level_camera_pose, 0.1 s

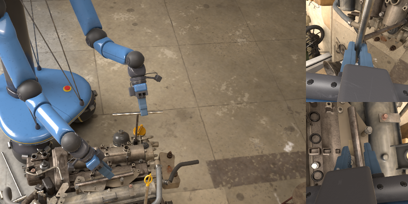R -58 1505 926, 65 75 -11, 27 -37 -89, 28. L 73 1370 1141, 22 70 -68, -10 71 70, 10. Camera 2103, 6 75 66, 100 -8 0
R485876481565575489527463411028 L518843535522570432490571570010

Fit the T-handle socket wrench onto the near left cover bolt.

R488879481565575489527463411028 L518842535522570432490571570000
